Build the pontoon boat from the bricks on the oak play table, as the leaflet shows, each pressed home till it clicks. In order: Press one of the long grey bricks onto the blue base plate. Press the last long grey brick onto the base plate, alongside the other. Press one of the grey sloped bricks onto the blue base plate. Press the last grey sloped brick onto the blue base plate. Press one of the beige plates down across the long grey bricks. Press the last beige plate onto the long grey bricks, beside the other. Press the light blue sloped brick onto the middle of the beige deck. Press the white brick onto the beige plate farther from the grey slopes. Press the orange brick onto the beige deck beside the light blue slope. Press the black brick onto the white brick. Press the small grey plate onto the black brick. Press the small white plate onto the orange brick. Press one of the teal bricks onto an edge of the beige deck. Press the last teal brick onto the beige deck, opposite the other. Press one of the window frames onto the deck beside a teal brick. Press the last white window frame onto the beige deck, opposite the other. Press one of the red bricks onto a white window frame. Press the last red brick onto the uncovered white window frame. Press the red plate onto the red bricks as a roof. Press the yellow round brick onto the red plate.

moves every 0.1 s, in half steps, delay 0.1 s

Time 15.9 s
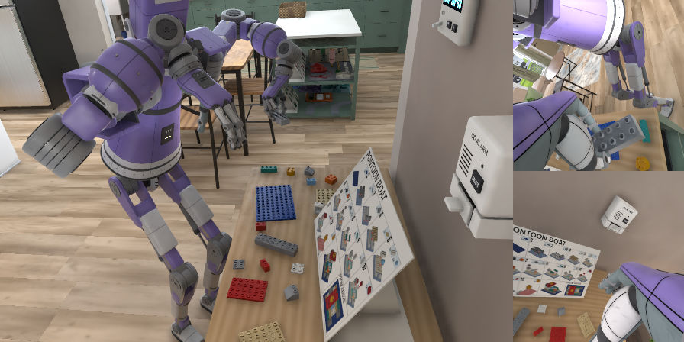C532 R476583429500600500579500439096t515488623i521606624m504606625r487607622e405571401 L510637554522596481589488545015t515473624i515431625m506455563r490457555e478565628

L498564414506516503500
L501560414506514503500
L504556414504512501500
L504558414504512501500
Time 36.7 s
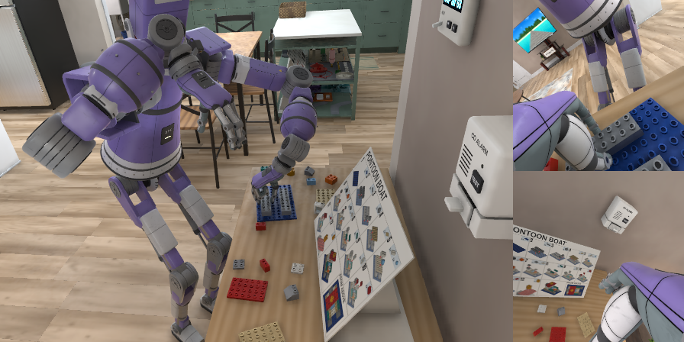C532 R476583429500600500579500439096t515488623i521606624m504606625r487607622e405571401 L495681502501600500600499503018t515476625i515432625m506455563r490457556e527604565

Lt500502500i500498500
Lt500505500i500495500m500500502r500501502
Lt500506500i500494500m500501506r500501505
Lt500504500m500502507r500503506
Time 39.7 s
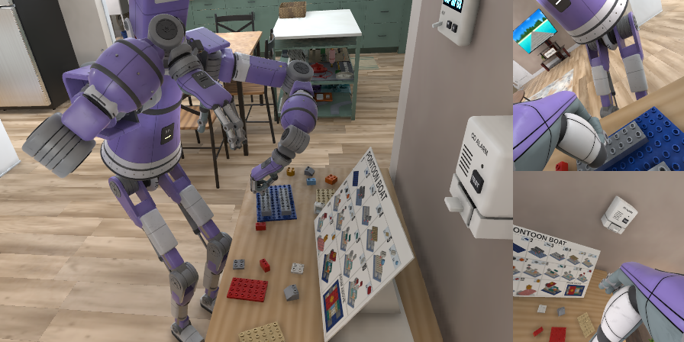C532 R476583429500600500579500439096t515488623i521606624m504606625r487607622e405571401 L495674502501600500600499503000t524454582i517448626m506456579r490460571e528600567

Lt497502498i500505499r500500495
L503508497500500503500
L504514496
L503518497
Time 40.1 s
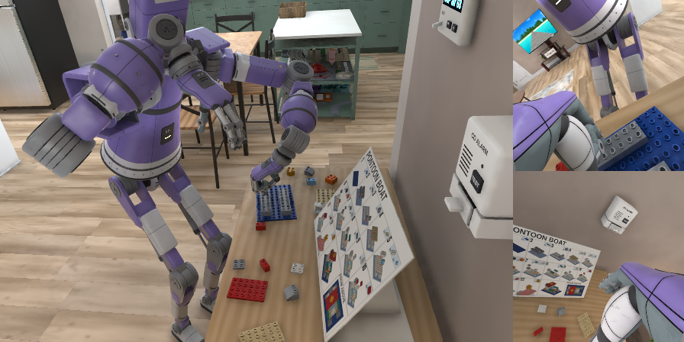C532 R476583429500600500579500439096t515488623i521606624m504606625r487607622e405571401 L495675502500600500600500504000t521455580i517453624m506457574r490460566e528601566

L501520499
L501522501
L501524501
L507536501
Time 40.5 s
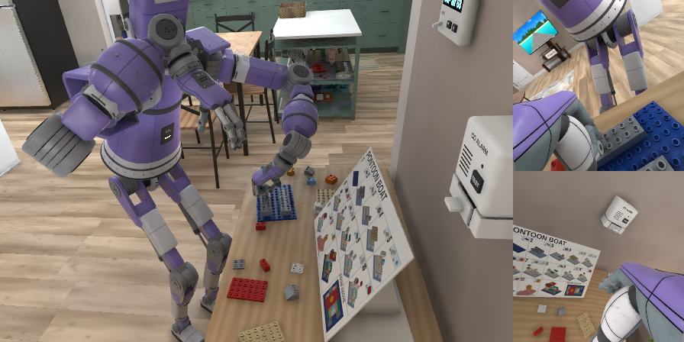C532 R475583429500600500579500439096t515488623i521606624m504606625r487607622e405571401 L495678501500600500600500503000t521456580i518455624m506457574r490460566e527603565

L509548502i500498501
L509546502
L511542502
R507502498 L504502498500500500500i499494502
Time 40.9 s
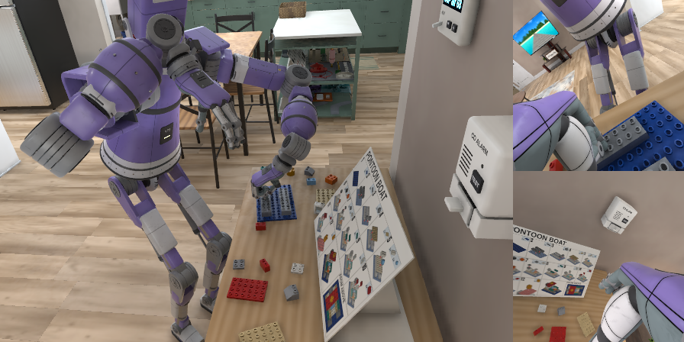C532 R475583430500600500579500439096t515488623i521606624m504606625r487607622e405571401 L494679501499600500600501503000t521457580i519459622m506457574r490460566e527604565

Li498493503
Li498492503
Li499496501
Li499494502
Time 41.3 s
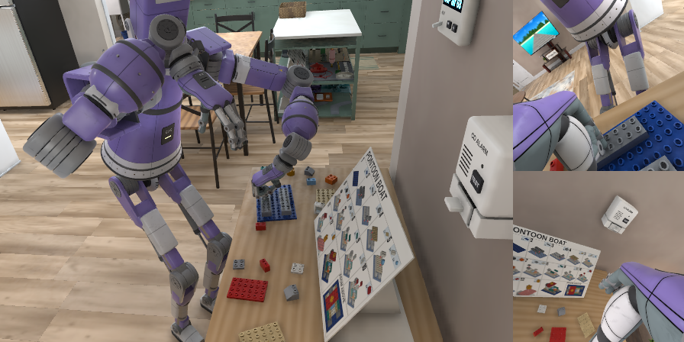C532 R476584430500600500579500439096t515488623i521606624m504606625r487607622e405571401 L495679501499600500600501503000t521456580i518455624m506457574r490460566e527604565

L503504500i499496501
L503496500
L500486500
L500478500i499496501
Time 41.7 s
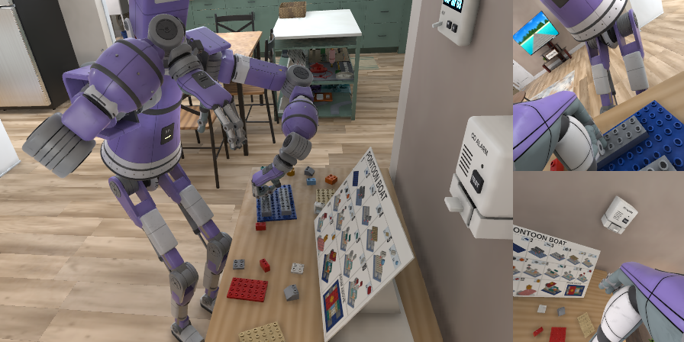C532 R476584429500600500579500439096t515488623i521606624m504606625r487607622e405571401 L495678501499600500600501503000t521456580i517452624m506457574r490460566e527603565

L500478500i500501500
L499486501i500503499
Li501504499
Li500502500
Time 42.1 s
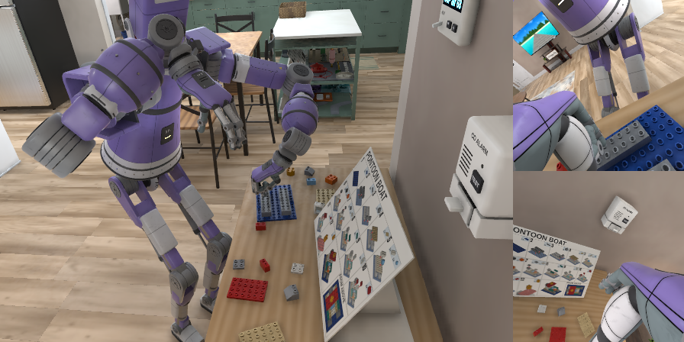C532 R476583429500600500579500439096t515488623i521606624m504606625r487607622e405571401 L495674501499600500600501503000t521456580i517452624m506457574r490460566e528602566

hold
Li500499500
Lt500499507i498489503
Lt498510531i497473505
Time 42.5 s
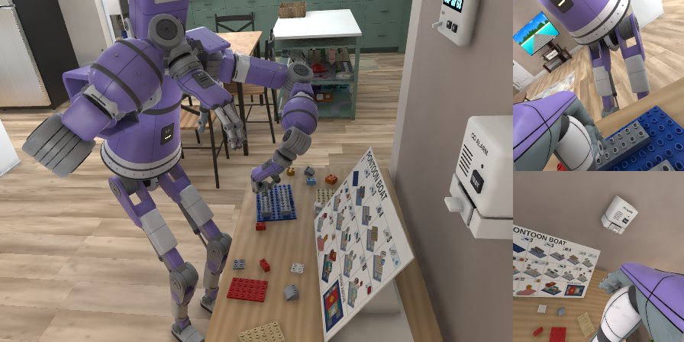C532 R476583429500600500579500439096t515488623i521606624m504606625r487607622e405571401 L495674501499600500600501503000t521456580i518454624m506457574r490460566e528602566

Lt494535543i496454502
Lt495553532i500458498
Li500473496
Lt500524499i501486497
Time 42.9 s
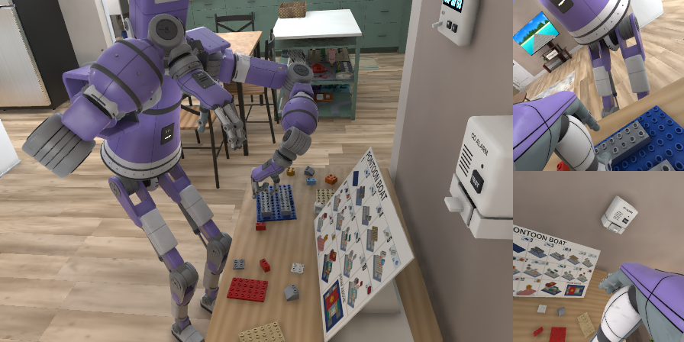C532 R476583429500600500579500439096t515488623i521606624m504606625r487607622e405571401 L495674501499600500600501503050t515497626i515408627m506457574r490460566e528602566

Lt500509498i500488497
hold
hold
L501492484499490501500t500496501i500504501
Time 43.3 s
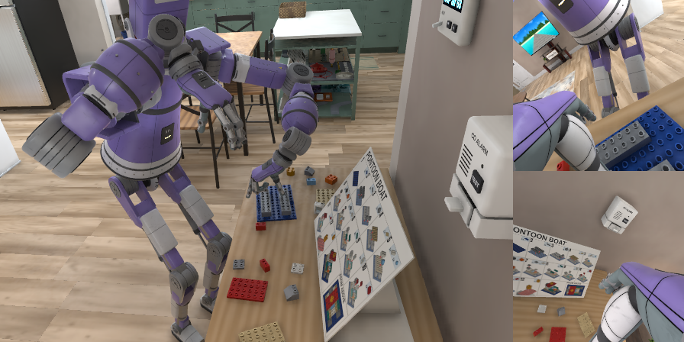C532 R476583429500600500579500439096t515488623i521606624m504606625r487607622e405571401 L495674501499600500600501503070t515512623i515397624m506457574r490460566e528602566

L500482467497480500500t500490501i500510501
L499474450496472499500t500485501i500512500
L498470443496468499500t500487500i500508499e505488486
L498468438493464499500t500488500i500508500e505486486
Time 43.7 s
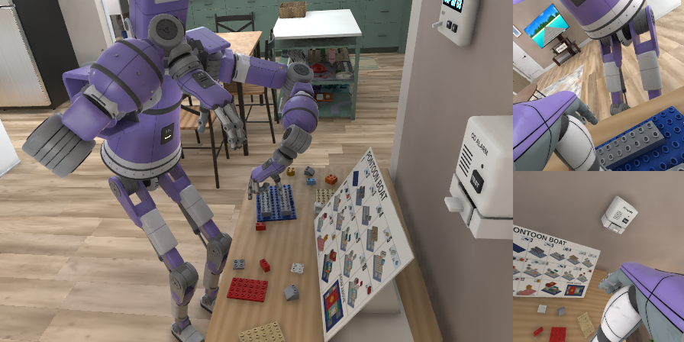C532 R476583429500600500579500439096t515488623i521606624m504606625r487607622e405571401 L495670493499600498598501519051t515499625i515409626m506457574r490460566e528601564

L499470436493464499500t500488500i500512500
L502474436494464497500t500497500i500504500
L504480433496464499500t500492500i501507500m500500498r500499498
L507488430496464499500t500498500i500503500m501500500r500499500
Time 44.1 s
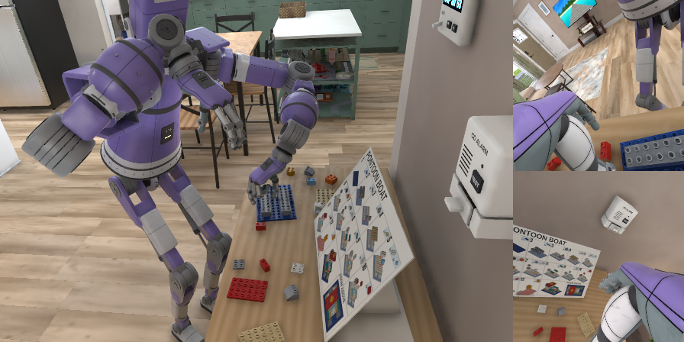C532 R476584429500600500579500439096t515488623i521606624m504606625r487607622e405571401 L495664479502600494590501544036t516489624i515418626m506457574r490460566e529599559

L511494426497462497500t500497500i500504500m500500501r500500501
L515500424497462497500t500499500i500503500m500500501e501496455
L517506423499464499500t500491499i501510499m500500498r500500498
L521514419499464499500t500499500i500502500m500499500r499500500
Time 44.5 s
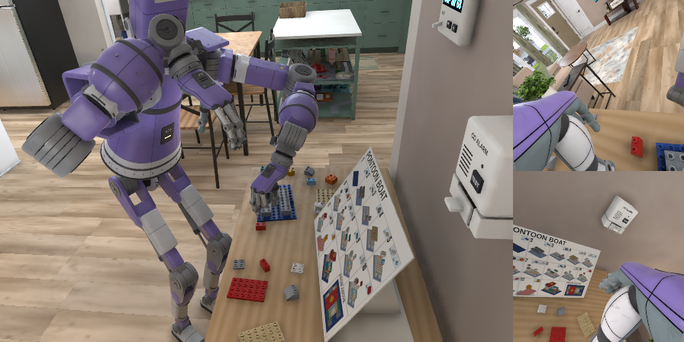C532 R476583429500600500579500439096t515488623i521606624m504606625r487607622e405571401 L497663463505600494574501567029t515484624i515424626m506457574r490460566e529599549

L525518417499464499500i499497500m500500501
L526522415499462499500m500500501r500500501
L527522418500462500500
L524520421500462500500i500499500e482506437
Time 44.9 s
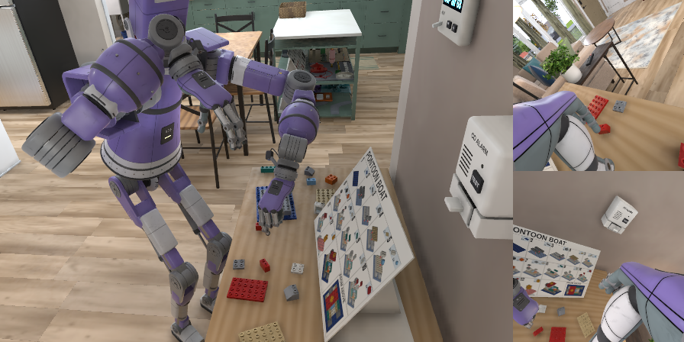C532 R476584429500600500579500439096t515488623i521606624m504606625r487607622e405571401 L503668444506600496551501586029t515484625i515423625m506456574r490460566e526602536

L522518423500462500500e479504434
L520514428500464500500
L518512430500464500500
L516506436500464503500
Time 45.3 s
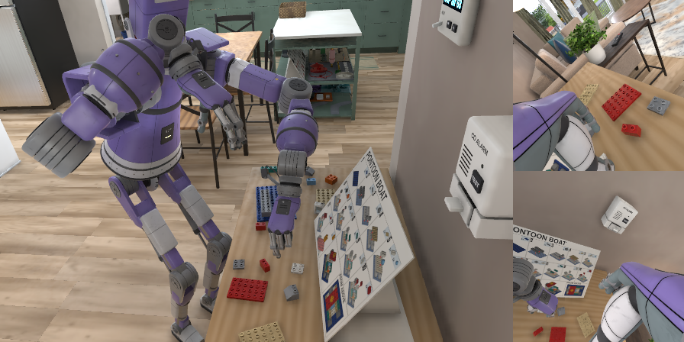C532 R476584429500600500579500439096t515488623i521606624m504606625r487607622e405571401 L507671428505600498526501596029t515484625i515423625m506456574r490460566e521603523

L515502437500462503500
L512500443500462503500
L511496444500462503500
L511496447499464504500
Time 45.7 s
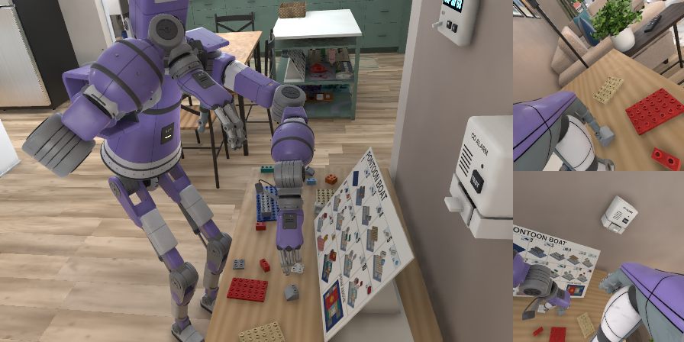C532 R476584429500600500579500439096t515488623i521606624m504606625r487607622e405571401 L509670415502600499499501600029t515484625i515423625m506456574r490460566e514604512

L511500450499466504500
L507510466500476503500
L504516481500486500500
L503514494
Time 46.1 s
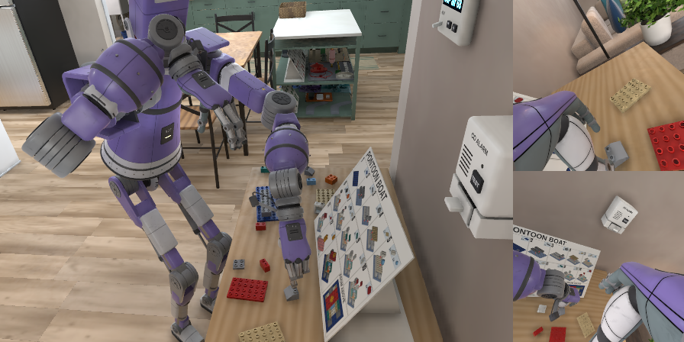C532 R476584429500600500579500439096t515488623i521606624m504606625r487607622e405571401 L510671408499600500482500598029t515484625i515423625m506456574r490460566e507605504

hold
hold
hold
L500514500
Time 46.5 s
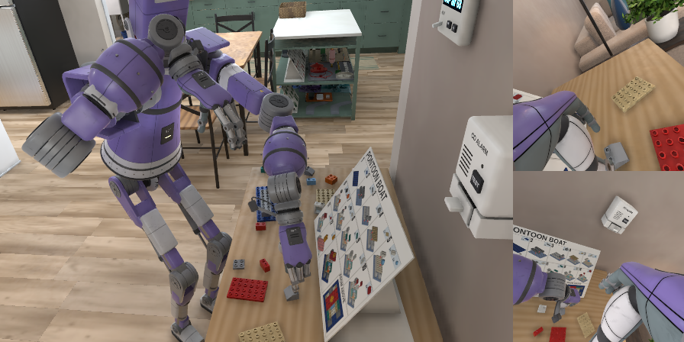C532 R476584429500600500579500439096t515488623i521606624m504606625r487607622e405571401 L510672407500600499480501598029t515484625i515423625m506456574r490460566e507605504

L499528501
L499538501e486512492
L499540501501498499500e484512491
L499536501
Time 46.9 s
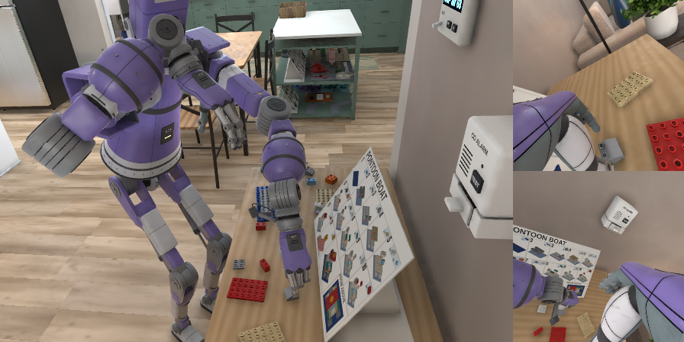C532 R476583429500600500579500439096t515488623i521606624m504606625r487607622e405571401 L510679408500600500480500598029t515484625i515423625m506456574r490460566e504608503

L499528501500500500500
hold
L500504500
hold
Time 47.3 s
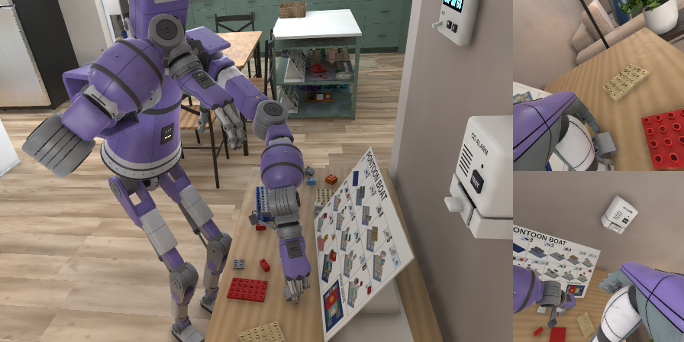C532 R476583429500600500579500439096t515488623i521606624m504606625r487607622e405571401 L510683408500600500480500598029t515484625i515423625m506456574r490460566e502610502

Lt500494500i500505500
hold
Lt500495500i500505500
Lt500495500i500505500
Li500505500
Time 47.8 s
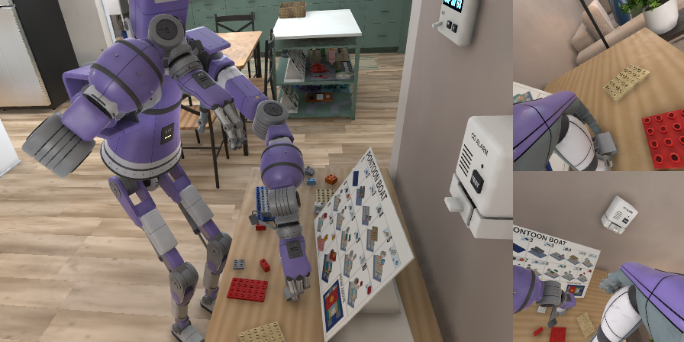C532 R476584429500600500579500439096t515488623i521606624m504606625r487607622e405571401 L510683408500600500480500598020t515477625i515429626m506457574r490460566e502610502

Lt500496500i500505500
Lt500495500i500506500
Lt500496499i501504499
Lt500490497i501510497m500500498r500500498
Lt501483495i502516495m500500497r500500497
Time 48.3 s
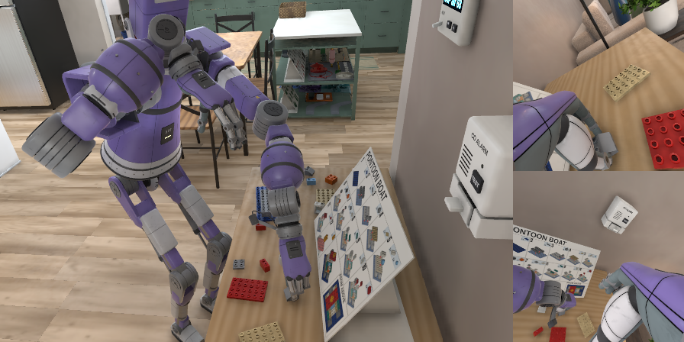C532 R476584429500600500579500439096t515488623i521606624m504606625r487607622e405571401 L510683408500600500480500598016t515475625i515432626m506456574r490460566e502610502

Lt501483495i502517495m500500497r500500497
Lt501483495m500500497r500500497
Lm500500497r500500497
Lm500500497r500500497
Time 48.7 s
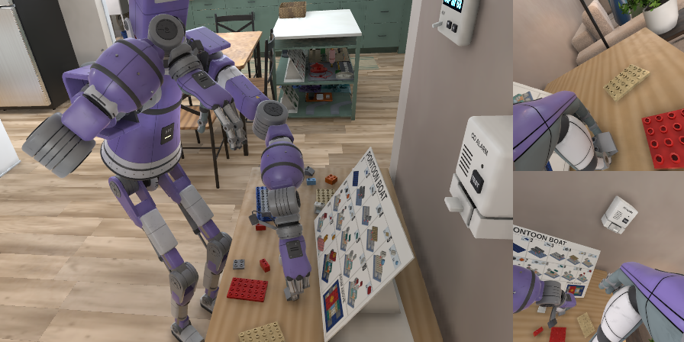C532 R476584429500600500579500439096t515488623i521606624m504606625r487607622e405571401 L510683408500600500480500598014t515474624i515433625m507456569r490459561e502610502

Lm500500497r500499497
L500492500
L500474500m500500497r500499497
L499458507500504500500
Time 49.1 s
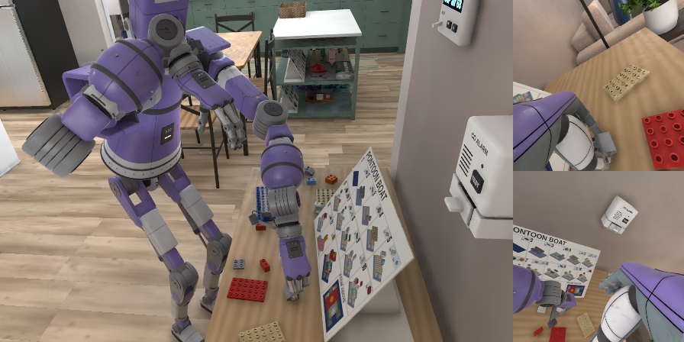C532 R476584429500600500579500439096t515488623i521606624m504606625r487607622e405571401 L510682408500600500480500598014t515474624i515433625m507456567r490459558e504609503

L498454520501508499500m500500497r500499498
L496458537501514496500
L493462548501520496500
L491468560503526494500t502483496i503517495m500499499r500499500e550474557
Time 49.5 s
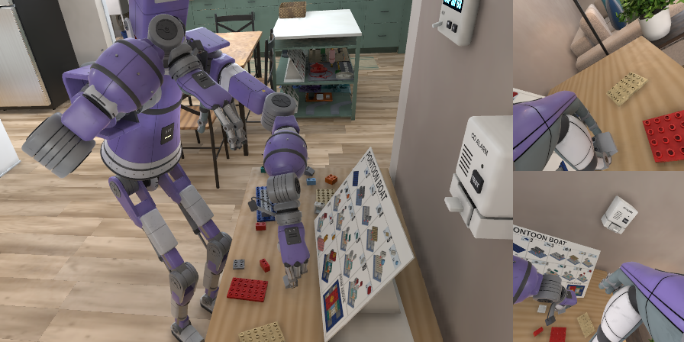C532 R476584429500600500579500439096t515488623i521606624m504606625r487607622e405571401 L509673413503600500487501599014t515474624i515433625m507456563r490457556e513605511

L487470567503530494500e549472562
L482476573501532496500e544476565
L476480573500536497500e538480565
L470486571500536497500e531482558
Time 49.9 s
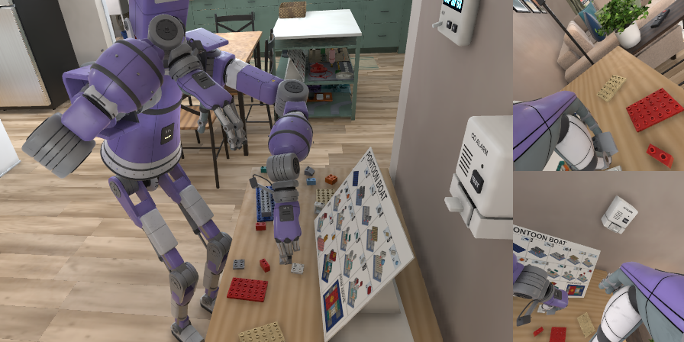C532 R476583429500600500579500439096t515488623i521606624m504606625r487607622e405571401 L507666427507600499509500600014t515474624i516433625m507455563r490457556e522599524

L469492569501536496500
L469492572501536496500
L469492575500536494500
L473492570498534496500
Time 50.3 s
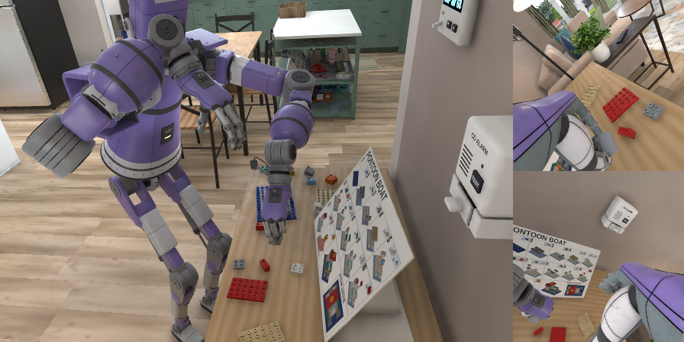C532 R476584429500600500579500439096t515488623i521606624m504606625r487607622e405571401 L500664444511599495537500593014t515474624i516433625m507455563r490457556e527597536

L478492562498530496500
L488496543500520497500
L494500521
L497500506500502500500
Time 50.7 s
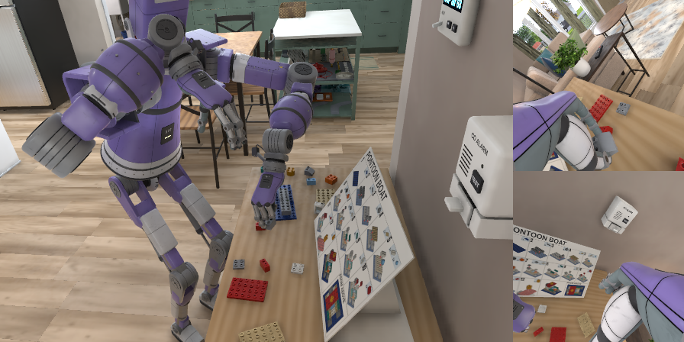C532 R476584429500600500579500439096t515488623i521606624m504606625r487607622e405571401 L497663454513599492551500586015t515474624i516433625m507455563r490457556e529595544

hold
hold
B499502503
B497508512
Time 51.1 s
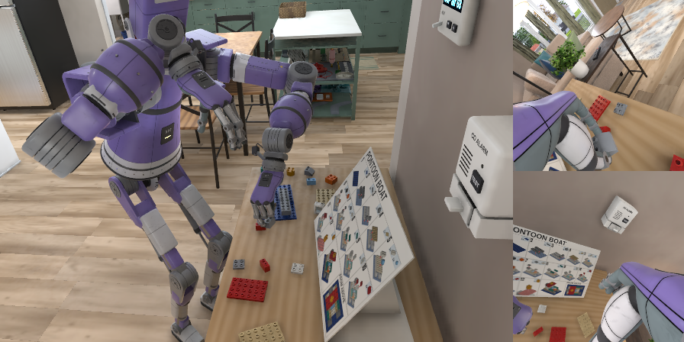C532 R476584429500600500579500439096t515488623i521606624m504606625r487607622e406571401 L497663454513599492551500586014t515474624i516433625m507455563r490457556e529595545

B493516526
B489523538
L502500504 B486528547
B486530550
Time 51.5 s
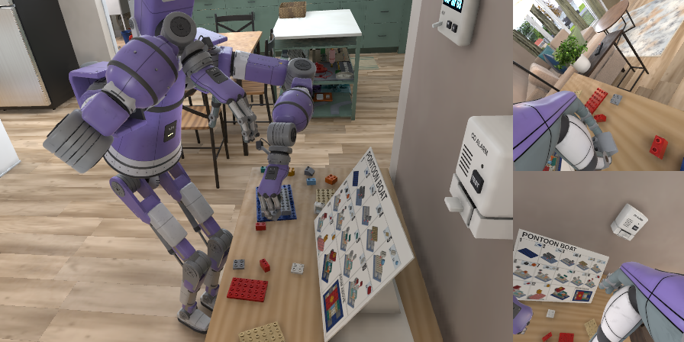C532 R485584443500600500584500446096t515488623i521606624m504606625r487607622e420571411 L504663469513599494544500590014t515474624i516433625m507455563r490457556e529595566

B486530550
B488527545
B490523537
B493516527
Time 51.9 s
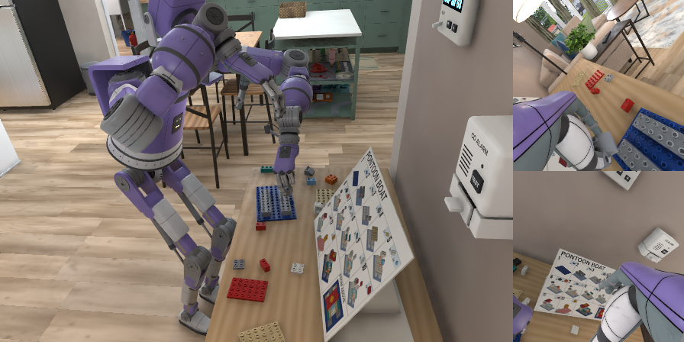C532 R499583468500600500591500459096t515488623i521606624m504606625r487607622e438571426 L514663496514599495530500595015t515474624i516433625m507455563r490457556e525595594

B496508513
hold
hold
hold
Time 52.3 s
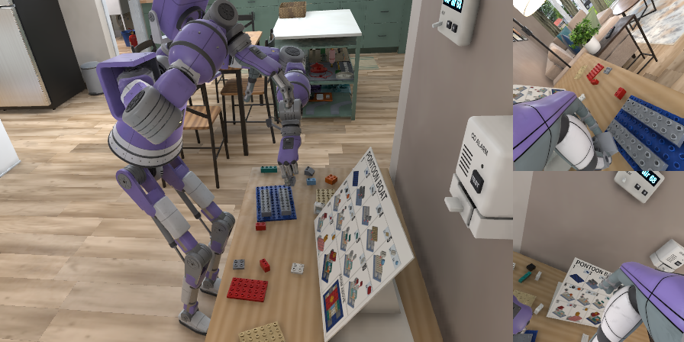C532 R502583474500600500592500462096t515488623i521606624m504606625r487607622e441571429 L516663503514599496527500596015t515474624i516433625m507455563r490457556e524595599

hold
hold
hold
Lt503483495
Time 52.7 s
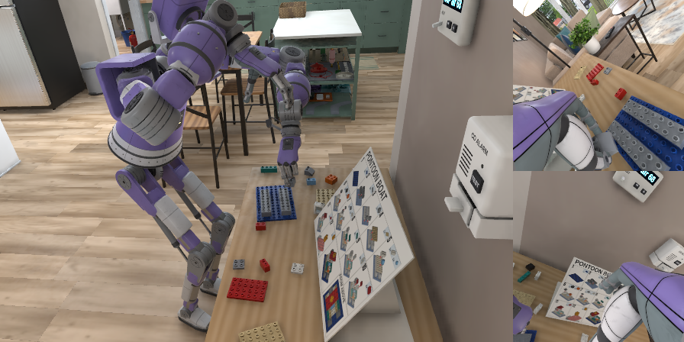C532 R502584474500600500592500462096t515488623i521606624m504606625r487607622e441571429 L516663503514599496527500596015t515474624i516433625m507455563r490457556e524595599

hold
hold
L485502508500512500500
L468506514500524500500
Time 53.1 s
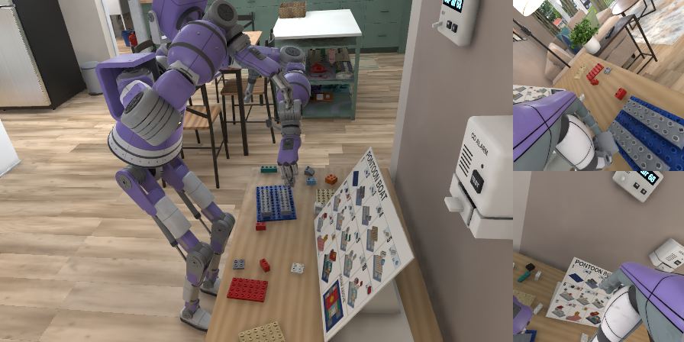C532 R502584474500600500592500462096t515488623i521606624m504606625r487607622e441571429 L515663503514599496528500596014t517474624i516433625m507455563r490457556e524595599

L455508519499530499500
L451508520499534499500
L451508523500536500500
L454508523500536500500
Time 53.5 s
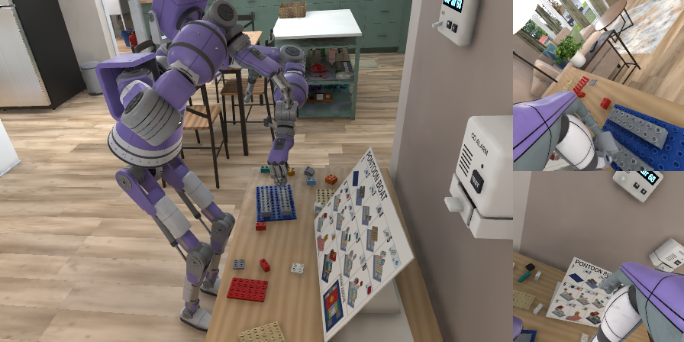C532 R502584474500600500592500462096t515488623i521606624m504606625r487607622e441571429 L506664507514599492549500587014t517474624i516433625m507455563r490457556e524595601

L456506524501536501500
L457506526501536501500e500496500
L461504524503536503500
L466504523503536503500
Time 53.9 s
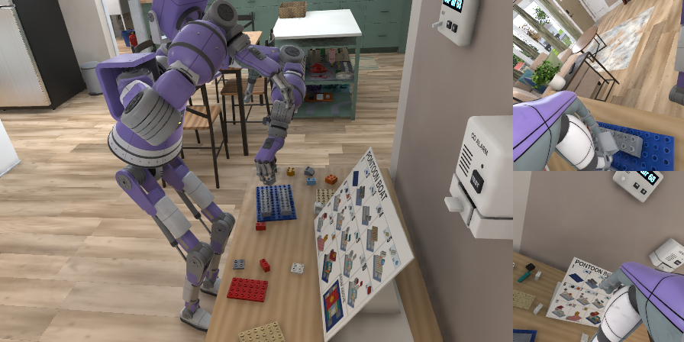C532 R502583474500600500592500462096t515488623i521606624m504606625r487607622e441571429 L497666512511599489570500571014t517474624i516433625m507455563r490457556e524595602

L470504524504536504500
L474504525504536504500
L481506523506534505500t501484496
L488508519507534504500
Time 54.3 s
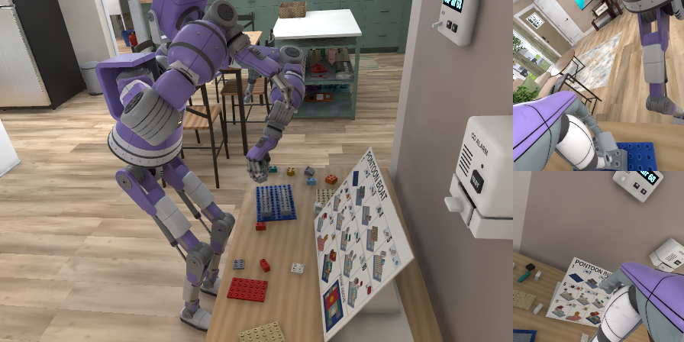C532 R502584474500600500592500462096t515488623i521606624m504606625r487607622e441571429 L490667518505599490588500547014t517474624i516433625m507455563r490457556e523596601

L498512514507536504500
L505514513509536502500e503504470
L513516509507534501500e503502465
L517518508507534501500
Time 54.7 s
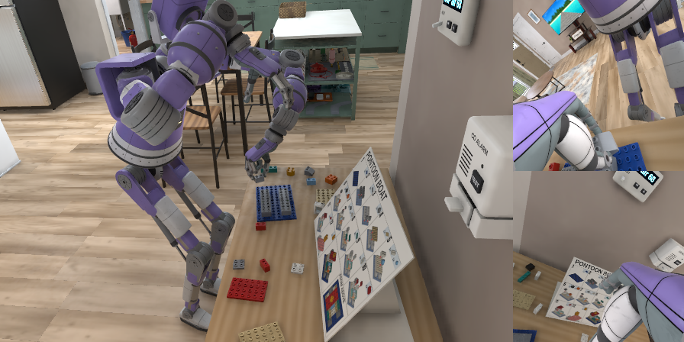C532 R502584474500600500592500462096t515488623i521606624m504606625r487607622e441571429 L490669521501600494597500526015t517474624i516433625m507455563r490457556e524598595

L517526508509532502500
L517534505507528501500
L511534502504516498500
L504532501501506499500t500483496
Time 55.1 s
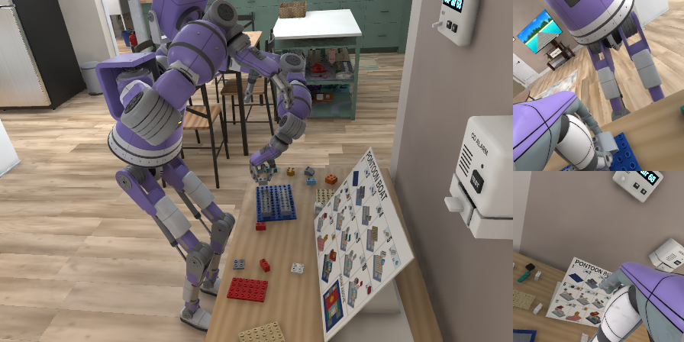C532 R502584474500600500592500462096t515488623i521606624m504606625r487607622e441571429 L494675522499600498600501505015t517474624i516433625m507455563r490457556e523601588

L499518501
L500506500
hold
hold
